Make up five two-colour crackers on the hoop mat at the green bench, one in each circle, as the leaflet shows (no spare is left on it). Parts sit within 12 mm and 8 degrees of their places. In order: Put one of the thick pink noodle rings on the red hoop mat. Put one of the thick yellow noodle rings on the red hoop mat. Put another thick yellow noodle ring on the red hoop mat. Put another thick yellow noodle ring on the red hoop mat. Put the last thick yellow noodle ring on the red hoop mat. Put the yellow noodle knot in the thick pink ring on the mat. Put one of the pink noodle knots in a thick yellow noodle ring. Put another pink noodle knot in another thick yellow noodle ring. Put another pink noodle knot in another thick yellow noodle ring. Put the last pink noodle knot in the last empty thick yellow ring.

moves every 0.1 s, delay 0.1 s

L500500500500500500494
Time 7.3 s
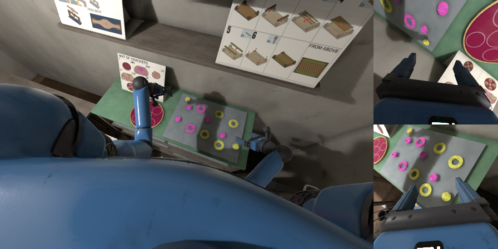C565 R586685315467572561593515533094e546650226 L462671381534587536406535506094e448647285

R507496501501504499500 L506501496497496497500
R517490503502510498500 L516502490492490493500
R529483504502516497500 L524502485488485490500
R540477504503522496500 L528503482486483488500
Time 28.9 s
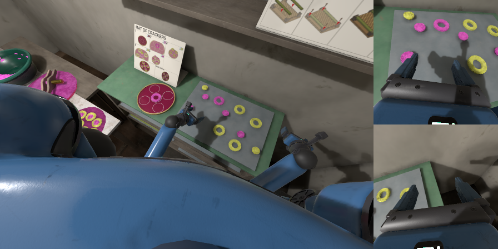C565 R637654306552559562577500436094e546650227 L522675346562559552564501423085e442650249

L554502465500516499500
L551504466499515500500
L546506470499513500500
L536506476500510499500
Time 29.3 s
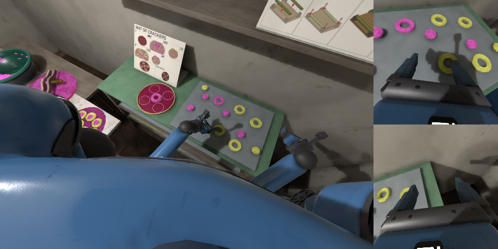C565 R637654306552559562577500436094e546650227 L544677331572559537546501411085e444650255

L526505483500508499500
L514503491
hold
hold
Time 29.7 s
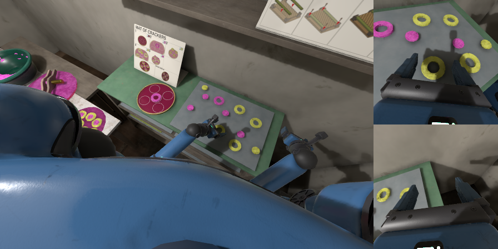C565 R637654306552559562577500436094e546650227 L551678327574558532540500408085e446651257

hold
L504504501
L507509503
L506513503
L504516502
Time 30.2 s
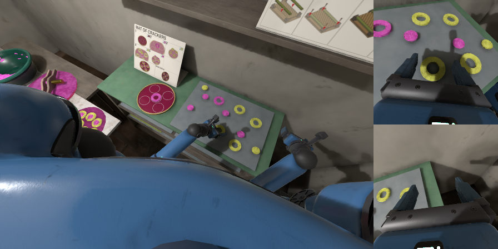C565 R637654306552559562577500436094e546650227 L553681327575558532540500408085e447651258

L502515501
L500511500
L499506500
hold
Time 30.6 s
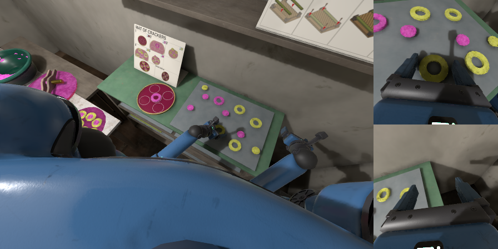C565 R637654306552559562577500436094e546650227 L554687328575558532540500408085e447651259

hold
L500499500500500500485
hold
hold
hold
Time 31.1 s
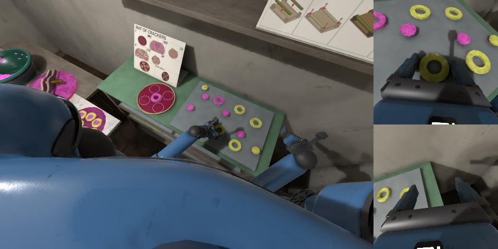C565 R637654306552559562577500436094e546650227 L554687328575558532540500408074e447651259

hold
L500500500500500500496
hold
L500500500500500500490
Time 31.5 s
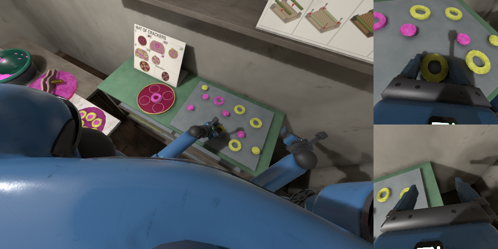C565 R637654306552559562577500436094e546650227 L554687328575558532540500408069e447651259

L500499500
L500492500500500500505
L499484500
L495481501
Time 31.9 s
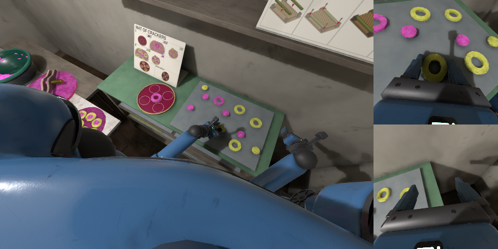C565 R637655306552559562577500436094e546650227 L553683328575558532540500408062e447651259

L493482503
L495488503
hold
L500500500
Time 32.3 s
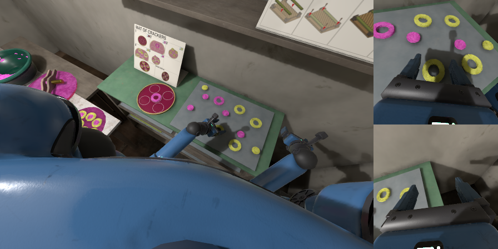C565 R638654306552559562577500436094e546650227 L551678329575558532540500408071e447651258

hold
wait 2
L498504498500500500509
L497507496
L497505497
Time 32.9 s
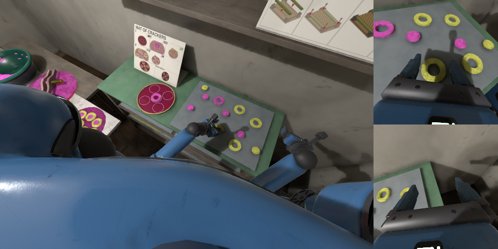C565 R637654306552559562577500436094e546650227 L551680328574558532540500408071e446651257

hold
L500500500
hold
hold
hold
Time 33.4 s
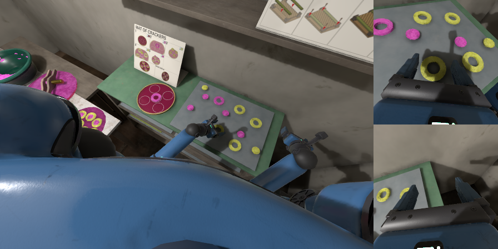C565 R637654306552559562577500436094e546650227 L550680328575558532540500408080e446651257

L502506501
L505513502
L504515501
L501513500
L500507500
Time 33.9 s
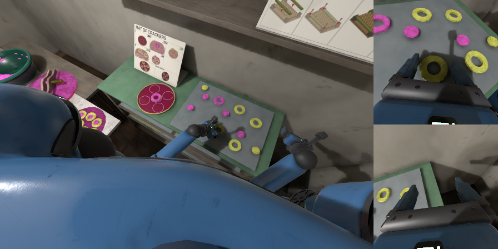C565 R637655306552559562577500436094e546650227 L552686328574558532540500408080e447651258

hold
hold
L500500500500500500495
L500500500
hold
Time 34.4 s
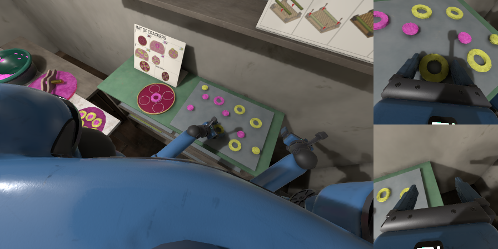C565 R637654306552559562577500436094e546650227 L552687328575558532540500408080e447651258

hold
hold
hold
L500499500500500500495
hold
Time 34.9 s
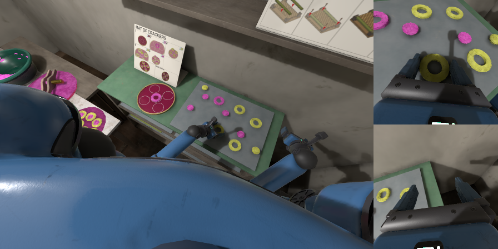C565 R637654306552559562577500436094e546650227 L552687328575558532540500408074e447651258

L500500500500500500495
hold
L500500500500500500490
hold
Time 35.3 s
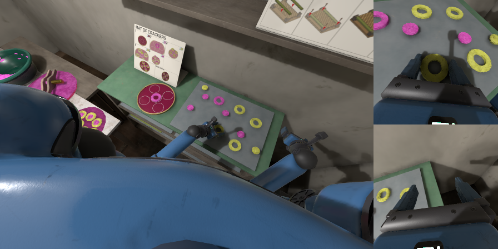C565 R637654306552559562577500436094e546650227 L552687328575558532540500408067e447651258

L500500500500500500504
hold
hold
hold
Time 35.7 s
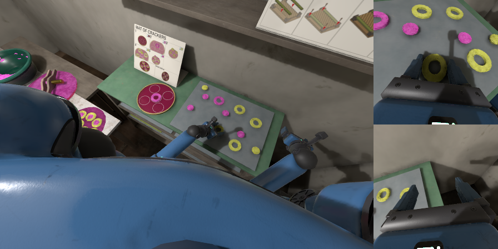C565 R637654306552559562577500436094e546650227 L552687328575558532540500408069e447651258

hold
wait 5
L500491500
L499483500
L495481502
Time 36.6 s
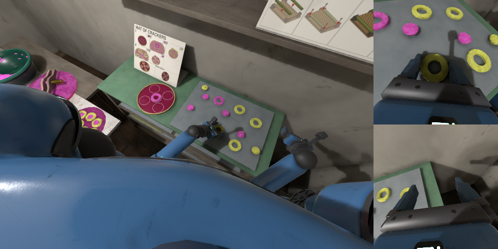C565 R637654306552559562577500436094e546650227 L552684328575558532540500408069e447651258

L492482503
L494489502
L498497501
hold
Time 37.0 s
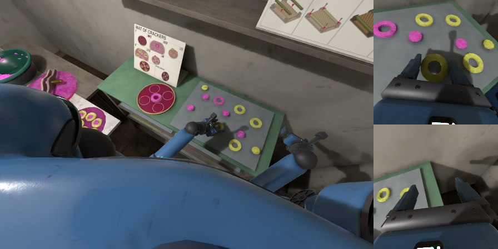C565 R638654306552559562577500436094e546650227 L549678329575558532540500408069e446651257

hold
L490499504500497500500
L477498508500493500500
L463498512500488500500
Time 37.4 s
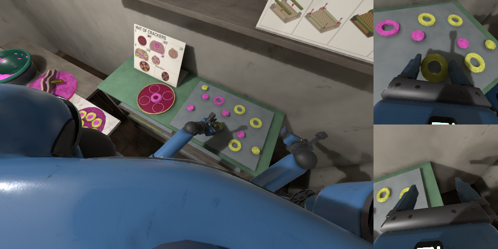C565 R637655306552559562577500436094e546650227 L544678331573558536544500410069e444650255

L451498516500485500500
L442498519500482500500
L438498521500480500500
L436498522500480500500
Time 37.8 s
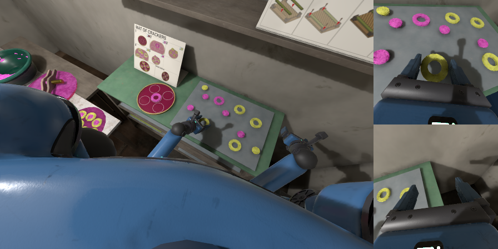C565 R638654306552559562577500436094e546650227 L521677339561558553566500425069e437648244

L435498522501480500500
L435498522501480501500
L435498521500479501500
L434499521500479500500
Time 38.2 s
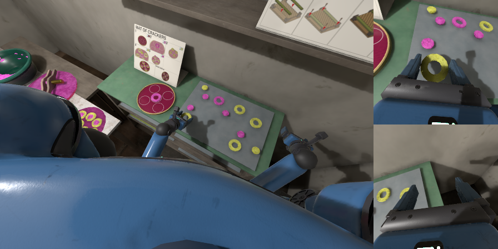C565 R638654306552559562577500436094e546650227 L492676349543559569585500448069e439646233

L434501521500479500500
L438504519500480501500
L444507517500482501500
L455508514500486501500
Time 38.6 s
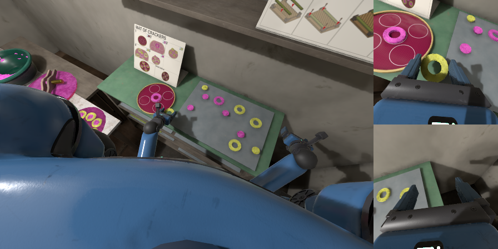C565 R637654306552559562577500436094e546650227 L465678357521559578597499474069e448646231

L468507510500490501500
L483504505
L495501501500498500500
hold
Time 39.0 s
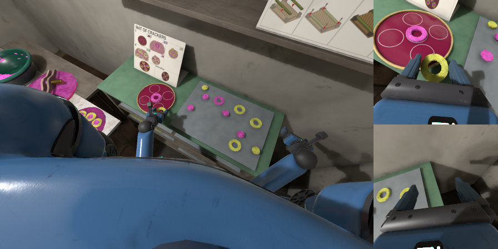C565 R637654306552559562577500436094e546650227 L457680359514559580599500483069e450646233

hold
hold
L494501509
L489503519
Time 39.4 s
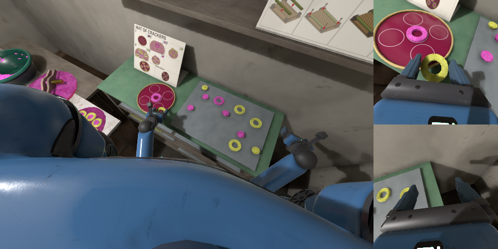C565 R637654306552559562577500436094e546650228 L456680361514559580599500483069e450647234

L486504526
L484505528
L487507522
L492509514
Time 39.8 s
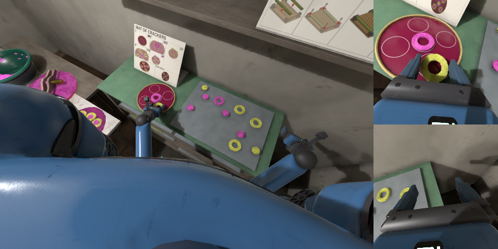C565 R637655306552559562577500436094e546650227 L450682372514559580599499483069e451650245

L496511506
L499511501
L500508500
L500505500500500500511
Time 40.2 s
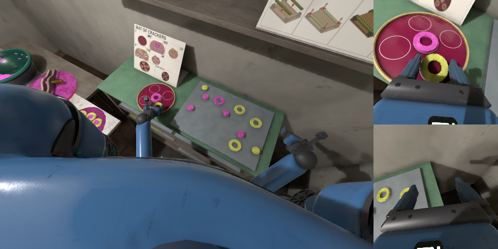C565 R637654306552559562577500436094e546650228 L449687374514559580599500483069e451650248

L500503500
hold
hold
hold
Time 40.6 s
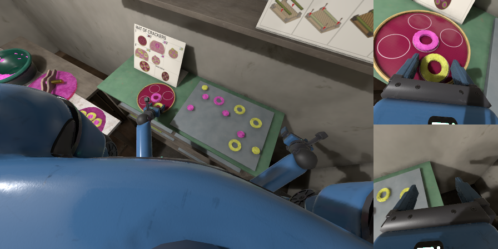C565 R637654306552559562577500436094e546650227 L449688374514559580599500483080e451650248

hold
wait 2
L500489499
L502479498500501500500
L515474492500506500500
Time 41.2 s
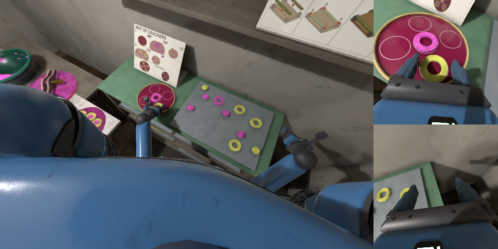C565 R637654306552559562577500436094e546650227 L449683373514559580598500483080e451650247

L531474484500512500500
L545482476500516500500
L554491471501518500500
L558496469501519500500
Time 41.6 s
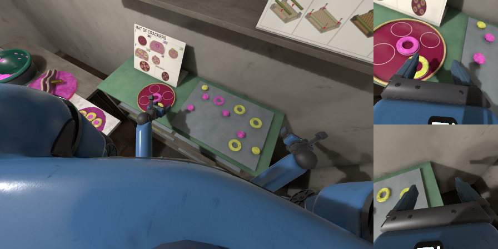C565 R637654306552559562577500436094e546650227 L467675364531558575592500462080e450648240

L558499469500519500500
L558500468500519499500
L558500468500519499500
L558500468500519499500
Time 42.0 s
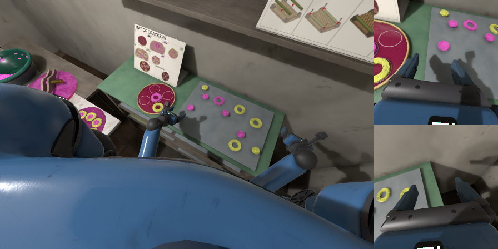C565 R637654306552559562577500436094e546650227 L493675349551558564578501437080e443647235

L558500467500519499500
L558501467500519500500
L558500467500519500500
L558500466499519499500
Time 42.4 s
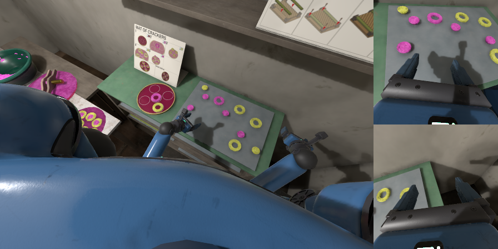C565 R638654306552559562577500436094e546650228 L518675335566558547558501418080e437647240

L557500466499519499500
L557500467500519499500
L557500466500519499500
L556501466500519500500
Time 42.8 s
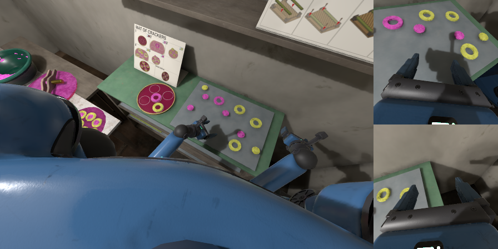C565 R638654306552559562577500436094e546650227 L543675320577558527533500406080e439650250

L555502466500519500500
L552504468499518500500
L547505471499516500500
L537505477500513499500
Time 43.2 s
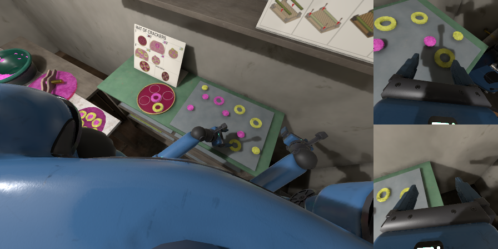C565 R637654306552559562577500436094e546650227 L565677306581558506507500400080e450651260

L525504484500509499500
L513502492500505500500
hold
hold
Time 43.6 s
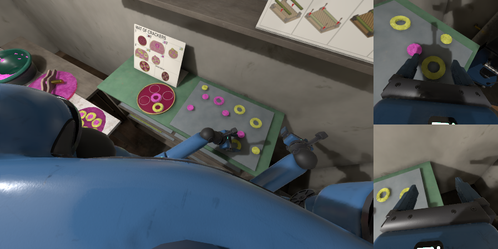C565 R637654306552559562577500436094e546650227 L572678302581558499499501400080e455651263

L500500500
L501501500
L505504500
L508508500
L507513500
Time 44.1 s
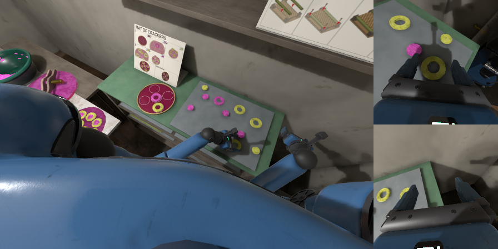C565 R637654306552559562577500436094e546650227 L573679302581558499499500400080e456650264

L504516500500500500497
L502514500
L500511500
L499506500
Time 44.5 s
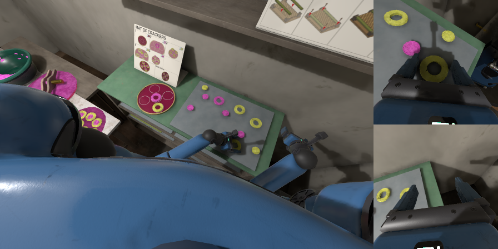C565 R637654306552559562577500436094e546650227 L575685302581558499499500400077e457650264

hold
hold
L500499500500500500497
hold
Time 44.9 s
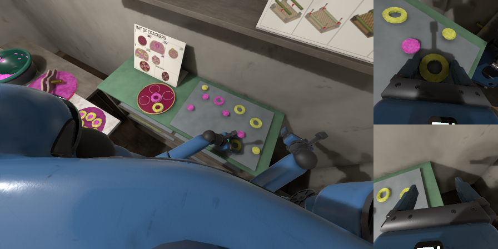C565 R637654306552559562577500436094e546650227 L575687302581558499499500400074e457650264

L500500500500500500496
hold
hold
hold
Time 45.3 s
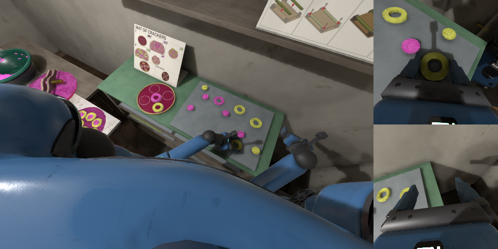C565 R637654306552559562577500436094e546650227 L575687302581558499499500400071e457650264

hold
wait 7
L500492500
L499484500
L496480502
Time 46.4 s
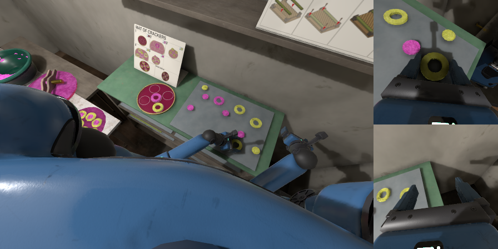C565 R637655306552559562577500436094e546650227 L575683302581558499499500400071e457650264

L493482504
L495489503
hold
hold
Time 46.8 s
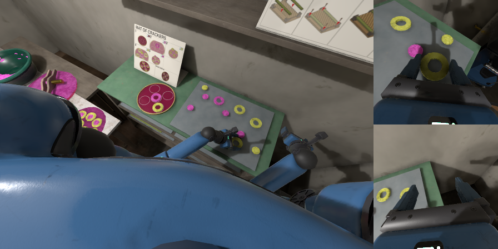C565 R637654306552559562577500436094e546650227 L573678303581558499499500400071e456650264

L500500500
L498500501
L490499504500499500500
L479499509500497500500
L466499515500495499500
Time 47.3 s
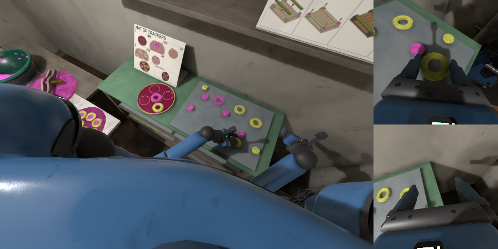C565 R637655306552559562577500436094e546650227 L568678305581558501501500400070e453651262

L455499521500493499500
L447499525500492500500
L443499527500492500500
L441499527500492500500
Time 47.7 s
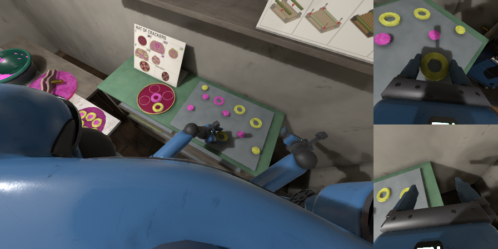C565 R638654306552559562577500436094e546650227 L546677316581557510512500401070e442650253

L441499527500492501500
L441499528500492501500
L441500528500491500500
L441500528500491500500
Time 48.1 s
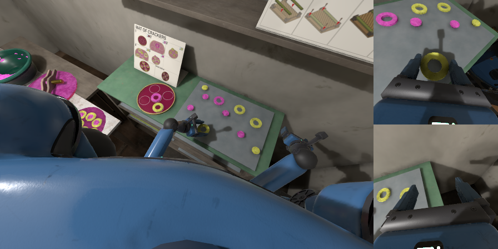C565 R637654306552559562577500436094e546650227 L519677328579557520524500403070e442649242

L440500528500491501500
L440499528500491501500
L440499528500492500500
L440499528500492501500
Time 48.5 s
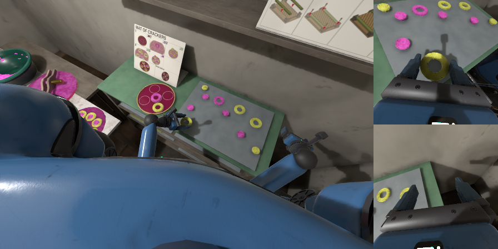C565 R637654306552559562577500436094e546650228 L493676340577557529536500407071e450649243

L440499529500491501500
L440500529500491501500
L440500528500492501500
L440499528500492501500
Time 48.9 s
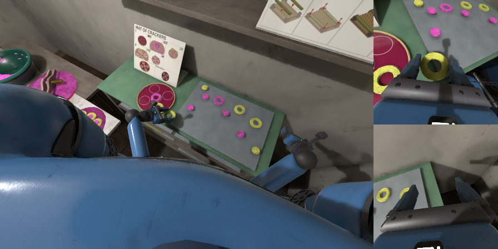C565 R637654306552559562577500436094e546650227 L467676352572557539548500412071e452651254

L439499528500491500500
L439500528500491500500
L440502528500492501500
L443504527500492501500
